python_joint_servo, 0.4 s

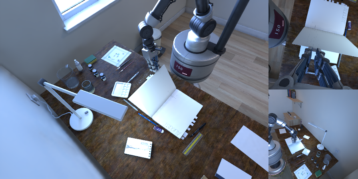R joints 25 17 122 18 48 -127, 381 -94 213, 1 25 -97, 100 -2 0, 15. Torso joints 22. Camera 884 284 948, -34 -42 -84, -67 74 -10
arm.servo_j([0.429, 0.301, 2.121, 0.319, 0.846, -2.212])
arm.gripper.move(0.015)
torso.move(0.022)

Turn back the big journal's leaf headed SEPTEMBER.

arm.servo_j([0.638, 0.592, 1.981, 0.416, 0.849, -2.519])
arm.gripper.move(0.011)
